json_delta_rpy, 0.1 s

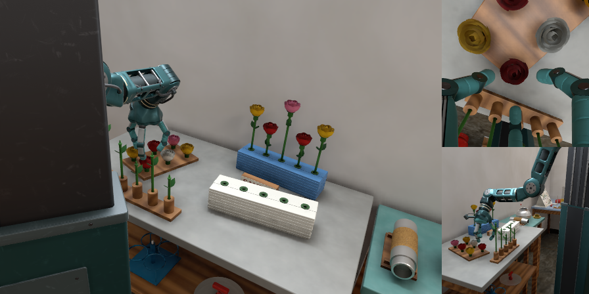R 359 -251 96, 1 0 -100, -83 -56 0, 64, tips 0 -39 153, 35 20 153, -35 20 153. Base. Camera -537 -71 583, 80 -38 -46, -39 -92 8

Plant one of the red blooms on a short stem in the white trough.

{"arm": {"position": {"x": 0.6, "y": 0.5, "z": -7.7}, "grip": 0.37, "thumb": {"thumb_x": 0.0, "thumb_y": 1.4, "thumb_z": 0.0}, "index": {"index_x": -1.5, "index_y": -0.6, "index_z": 0.0}, "middle": {"middle_x": 1.5, "middle_y": -0.6, "middle_z": 0.0}}}
